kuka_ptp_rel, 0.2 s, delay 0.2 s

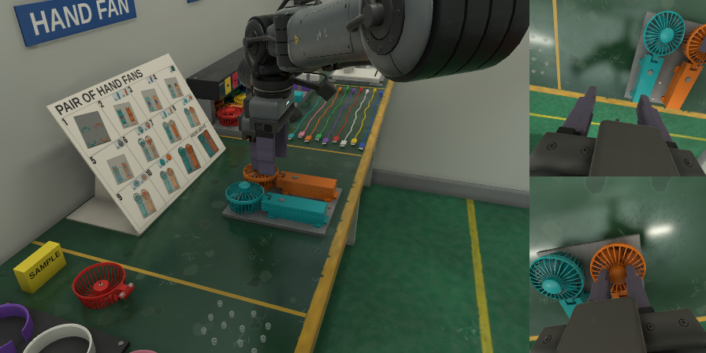R joints -11 13 -44 88 -7 -71 52, 229 -61 72, 0 1 -100, -1 -100 -1, 25. L joints -27 29 -47 120 15 -81 39, 138 119 184, 0 0 -100, -1 -100 0, 60. Torso joints 719. Base. Camera -68 736 524, 29 -81 -50, -94 -33 -2

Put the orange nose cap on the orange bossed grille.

R: PTP_REL {A1 0.23, A2 -0.19, A3 -0.12, A4 -0.79, A5 0.12, A6 0.50, A7 -0.05}
R: GRIP(15.2)
L: PTP_REL {A1 -0.01, A2 0.04, A3 -0.02, A4 0.07, A5 0.02, A6 -0.04, A7 0.01}
